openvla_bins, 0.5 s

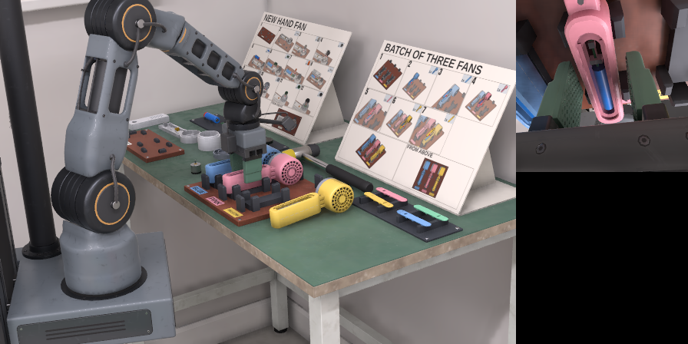R -24 1 1822, 6 94 34, 50 27 -82, 42. Base. Camera 688, -6 -94 -35

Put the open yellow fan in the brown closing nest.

130 112 114 130 128 128 142 128 128 128
